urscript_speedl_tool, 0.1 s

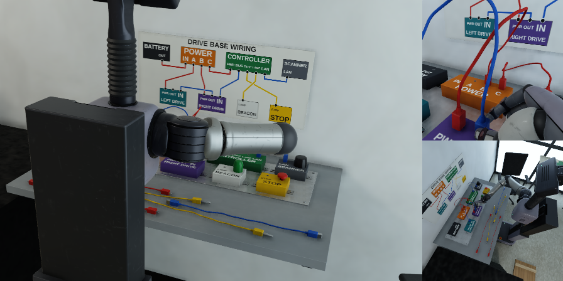R -51 668 1485, -67 69 27, 28 -10 95, 2, tips 13 29 104, 14 50 105, 5 38 53, -8 36 47. Base. Camera 735, 2 38 92, 100 -5 0

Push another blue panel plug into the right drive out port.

speedl(in_tool([-0.028, -0.015, 0.023, 0.00, 0.00, 0.00]), a=5)
rq_move(255)
set_thumb([0.008, 0.005, -0.010])
set_index([0.000, 0.000, 0.000])
set_middle([0.000, 0.000, 0.000])
set_ring([0.000, 0.000, 0.000])
set_base([0.000, 0.000, 0.00])
